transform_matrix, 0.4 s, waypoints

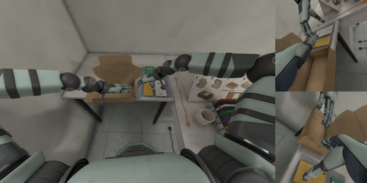R 484 -91 873, 0 0 -100, 38 92 0, 81, tips 13 -11 103, 18 89 104, 4 90 105, -10 90 102. L 429 73 868, -8 -14 -99, -58 81 -7, 25, tips 48 -87 62, 22 -120 81, 4 -129 85, -15 -122 82. Base. Head -5 54. Camera 127 -6 1338, 58 -5 -81, -8 -100 0
right matrix: -0.925 0.381 -0.003 0.484 0.381 0.925 -0.001 -0.091 0.003 -0.002 -1.000 0.873; gripper: 0.081; thumb: 0.013 -0.011 0.103; index: 0.018 0.089 0.104; middle: 0.004 0.090 0.105; ring: -0.010 0.090 0.102
left matrix: -0.808 -0.583 -0.083 0.429 -0.569 0.810 -0.143 0.073 0.151 -0.068 -0.986 0.868; gripper: 0.025; thumb: 0.048 -0.087 0.062; index: 0.022 -0.120 0.081; middle: 0.004 -0.129 0.085; ring: -0.015 -0.122 0.082
base: 0.000 0.000 0.000
head: -0.080 0.948

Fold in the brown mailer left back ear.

right matrix: -0.943 0.333 0.006 0.522 0.333 0.943 0.002 0.013 -0.004 0.004 -1.000 0.868
left matrix: -0.719 -0.674 -0.166 0.452 -0.658 0.738 -0.146 0.172 0.221 0.004 -0.975 0.857; gripper: 0.024; thumb: 0.046 -0.088 0.062; index: 0.022 -0.120 0.082; middle: 0.004 -0.128 0.086
